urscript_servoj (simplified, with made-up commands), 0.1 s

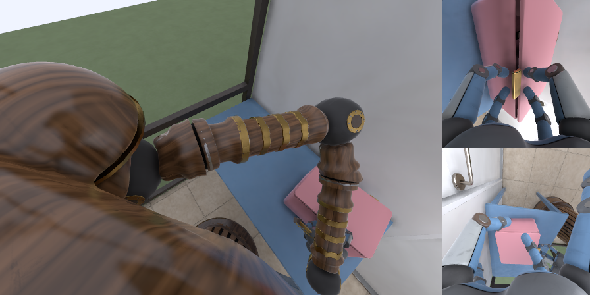R joints 100 92 -93 109 -84 84 67, 464 -646 1138, 2 9 -100, -52 85 6, 38, tips 0 -29 179, 146 0 157, 0 29 179, -146 0 157. L joints -34 90 -132 110 41 -92 13, 400 -278 953, 75 -17 -64, 60 59 54, 50, tips 0 35 179, 35 0 179, 0 -35 179, -36 2 179. Torso joints 459. Base. Head 35 58. Camera 90 33 1685, 43 31 -85, 57 -82 0
right: servoj([1.7490, 1.6143, -1.6271, 1.9060, -1.4687, 1.4684, 1.1671])
right: rq_move(205)
right: set_thumb([0.000, -0.029, 0.179])
right: set_index([0.146, 0.000, 0.157])
right: set_middle([0.000, 0.029, 0.179])
right: set_ring([-0.146, 0.000, 0.157])
left: servoj([-0.5853, 1.5731, -2.3045, 1.9167, 0.7162, -1.5982, 0.2272])
left: rq_move(190)
left: set_thumb([0.000, 0.035, 0.179])
left: set_index([0.035, 0.000, 0.179])
left: set_middle([0.000, -0.035, 0.179])
left: set_ring([-0.036, 0.002, 0.179])
set_torso([0.459])
set_base([0.000, 0.000, 0.0000])
set_head([0.6125, 1.0118])

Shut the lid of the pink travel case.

right: servoj([1.7487, 1.6148, -1.6264, 1.9051, -1.4679, 1.4691, 1.1666])
right: rq_move(204)
right: set_ring([-0.146, 0.000, 0.158])
left: servoj([-0.5827, 1.5708, -2.3053, 1.9119, 0.7180, -1.5884, 0.2213])
left: rq_move(191)
left: set_index([0.035, 0.000, 0.178])
left: set_middle([0.000, -0.034, 0.179])
left: set_ring([-0.034, -0.001, 0.180])
set_base([0.000, 0.000, 0.0002])
set_head([0.6107, 1.0119])
